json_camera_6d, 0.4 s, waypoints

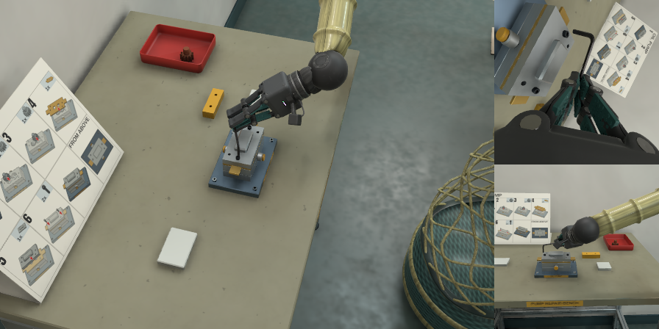R -24 -104 1407, -85 43 29, -49 -50 -71, 4. Camera 1132, 0 -65 -76
{"arm": {"position": [-0.024, -0.104, 1.407], "rotation": [0.159, 0.749, -0.643, -0.495, -0.503, -0.709], "gripper": 0.004}}

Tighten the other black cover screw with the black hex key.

{"arm": {"position": [-0.025, -0.103, 1.414], "rotation": [0.159, 0.750, -0.642, -0.487, -0.506, -0.711], "gripper": 0.000}}
